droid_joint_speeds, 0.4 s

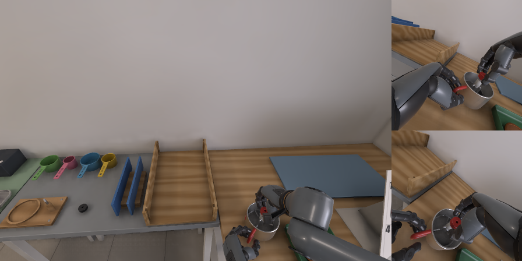R joints 17 69 -47 133 23 -62 60, 483 -182 92, 0 0 -100, 98 19 0, 35, tips 17 20 123, 26 71 125, 6 72 125, -13 40 63. L joints 12 13 -80 94 -53 -73 161, 415 -137 44, 57 -65 -50, -75 -66 1, 18, tips 17 -30 123, 25 -64 125, 6 -64 124, -13 -40 67. Torso joints 719. Base. Camera 137 8 650, 81 8 -59, 10 -99 0

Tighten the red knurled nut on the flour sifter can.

[0.33, 0.40, -0.18, -0.09, 1.04, 0.80, -1.39, 0.66, 0.000, 0.002, 0.000, 0.000, 0.000, 0.000, 0.000, 0.000, 0.000, 0.001, 0.000, 0.003, 0.00, 0.00, 0.00, 0.00, 0.00, 0.00, 0.00, 0.81, 0.000, 0.000, 0.000, 0.000, 0.000, 0.000, 0.000, 0.000, 0.000, 0.000, 0.000, 0.000, 0.001, 0.000, 0.000, 0.000]
